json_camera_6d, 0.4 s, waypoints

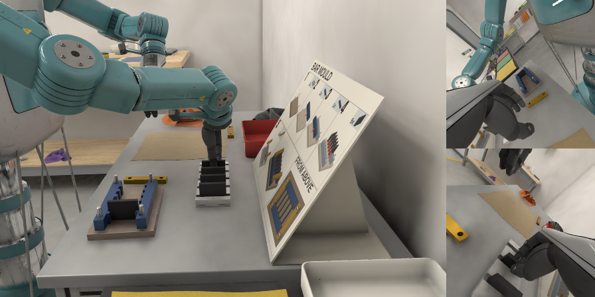R -22 31 919, 3 94 34, 1 -34 94, 7, tips 15 36 125, 21 58 126, 4 58 126. L -182 -99 979, 3 94 33, -10 -33 94, 36, tips 15 -21 124, 21 -72 125, 4 -73 125. Base. Camera 383, -3 -94 -34
{"right": {"position": [-0.022, 0.031, 0.919], "rotation": [-0.999, 0.028, 0.025, 0.014, -0.336, 0.942], "gripper": 0.007, "thumb": [0.015, 0.036, 0.125], "index": [0.021, 0.058, 0.126], "middle": [0.004, 0.058, 0.126]}, "left": {"position": [-0.182, -0.099, 0.979], "rotation": [-0.994, 0.066, -0.088, -0.105, -0.328, 0.939], "gripper": 0.036, "thumb": [0.015, -0.021, 0.124], "index": [0.021, -0.072, 0.125], "middle": [0.004, -0.073, 0.125]}, "base": [0.000, 0.000, 0.000]}

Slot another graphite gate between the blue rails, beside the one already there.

{"right": {"position": [-0.022, 0.031, 0.919], "rotation": [-0.999, 0.028, 0.025, 0.014, -0.336, 0.942], "gripper": 0.000, "thumb": [0.016, 0.048, 0.120], "index": [0.021, 0.050, 0.123], "middle": [0.004, 0.053, 0.123]}, "left": {"position": [-0.182, -0.099, 0.979], "rotation": [-0.994, 0.066, -0.088, -0.105, -0.328, 0.939], "gripper": 0.036, "thumb": [0.015, -0.021, 0.124], "index": [0.021, -0.072, 0.125], "middle": [0.004, -0.072, 0.126]}, "base": [0.000, 0.000, 0.000]}
